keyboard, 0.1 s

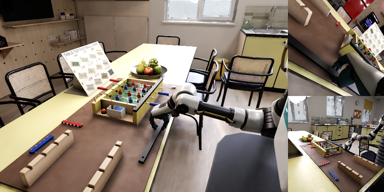R 71 512 709, 3 99 12, -93 -1 37, 16, tips 15 30 124, 24 61 126, 6 61 126, -10 40 65, -22 39 59. Base. Camera 1286, 0 45 90, 100 0 0

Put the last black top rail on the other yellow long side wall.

> r4 x16 thumb 0 1 0 ring 0 0 -2
